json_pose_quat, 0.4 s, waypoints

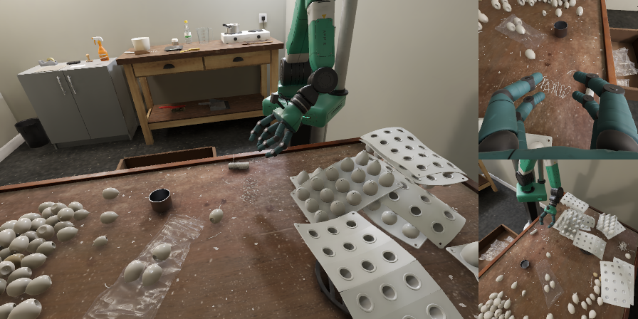R 518 119 135, 64 -43 -64, -56 -83 -1, 48, tips 18 -32 146, 18 32 147, -18 32 147, -18 -32 146. Camera 1090 487 520, -66 -53 -53, -59 81 -7
{"arm": {"position": [0.518, 0.119, 0.135], "rotation": [0.122, 0.864, -0.269, 0.408], "gripper": 0.048, "thumb": [0.018, -0.032, 0.146], "index": [0.018, 0.032, 0.147], "middle": [-0.018, 0.032, 0.147], "ring": [-0.018, -0.032, 0.146]}}

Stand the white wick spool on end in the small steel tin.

{"arm": {"position": [0.477, 0.037, 0.065], "rotation": [0.209, 0.791, -0.422, 0.391], "middle": [-0.018, 0.033, 0.147]}}
